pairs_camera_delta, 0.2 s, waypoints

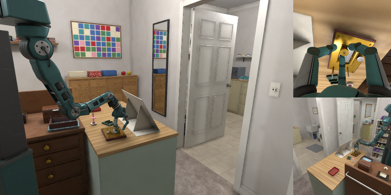R -189 218 1200, -1 97 23, -98 4 -18, 36, tips 0 -25 152, 24 14 152, -23 13 152. Base. Camera 545, 1 -97 -23

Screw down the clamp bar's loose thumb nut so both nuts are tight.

position x=+0 y=+0 z=+1 rotation rx=-0.1 ry=+0.0 rz=+0.0 grip=+2 thumb thumb_x=+0 thumb_y=+0 thumb_z=+0 index index_x=-2 index_y=-1 index_z=+1 middle middle_x=-5 middle_y=+3 middle_z=+2 | base forward=+0 left=+0 turn_left=+0.0
